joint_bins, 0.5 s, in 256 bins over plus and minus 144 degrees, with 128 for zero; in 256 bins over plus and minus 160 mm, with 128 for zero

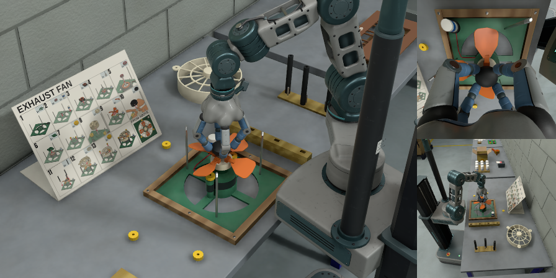R joints 43 -104 10 112 0 57 -85, 348 188 953, 0 0 -100, -83 56 0, 45, tips 0 -32 156, 32 0 157, 0 32 157, -32 0 157. Torso joints 575. Base. Camera -609 1089 2024, 58 -52 -63, -67 -74 0

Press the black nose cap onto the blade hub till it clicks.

128 128 128 128 128 128 128 47 128 129 128 126 128 127 128 126 127 130 128 127 128 128 128 128
